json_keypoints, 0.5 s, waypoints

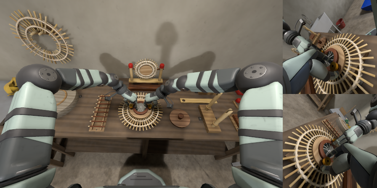R 504 -52 80, 0 -1 -100, 13 99 -1, 18, tips 13 18 104, 13 61 105, 6 37 62, -8 34 55. L 512 59 78, -1 0 -100, 26 97 0, 19, tips 12 -18 104, 13 -61 105, 5 -36 62, -8 -34 55. Base. Head 0 50. Camera 133 -1 648, 63 0 -77, 0 -100 0
{"right": {"points": [504.5, -51.4, 200.3, 501.8, -71.4, 80.5, 506.9, -33.3, 80.2], "thumb": [12.6, 17.8, 104.0], "index": [12.8, 60.7, 105.0], "middle": [5.6, 36.9, 61.7], "ring": [-8.5, 34.0, 54.9]}, "left": {"points": [513.1, 59.0, 197.6, 517.3, 77.8, 77.6, 507.4, 40.4, 77.6], "thumb": [12.4, -17.6, 104.3], "index": [12.5, -61.3, 105.1], "middle": [5.5, -36.5, 62.3], "ring": [-8.3, -33.5, 55.3]}, "base": [0.0, 0.0, 0.000], "head": [-0.001, 0.879]}

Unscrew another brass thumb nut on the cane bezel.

{"right": {"points": [504.8, -53.2, 200.7, 489.8, -59.7, 80.8, 519.8, -48.7, 80.7], "thumb": [12.8, 23.6, 104.0], "index": [12.8, 59.0, 105.0], "middle": [5.6, 36.9, 61.8], "ring": [-8.5, 34.3, 54.2]}, "left": {"points": [510.9, 59.6, 196.9, 523.6, 62.1, 76.7, 495.9, 55.5, 77.1], "thumb": [12.6, -25.8, 103.3], "index": [12.6, -52.9, 104.2], "middle": [5.5, -36.2, 62.2], "ring": [-8.2, -33.7, 54.9]}, "base": [-0.1, 0.6, 0.000]}
